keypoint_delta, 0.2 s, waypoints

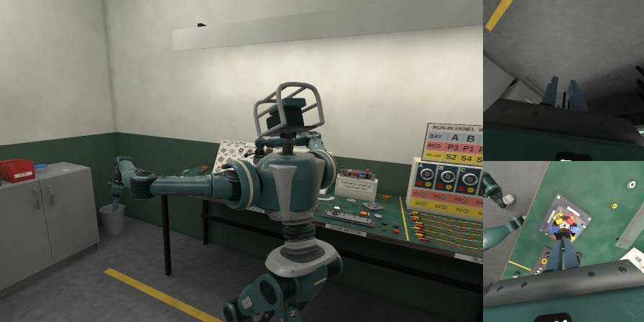R 116 461 1525, -1 100 1, -30 -1 95, 7. L -556 482 1076, -26 96 -4, 28 3 -96, 22. Base. Camera 611, 0 23 97, 100 -2 0

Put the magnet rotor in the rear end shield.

R501510502498500503502500490 L500501501501499498500500498 B500500501
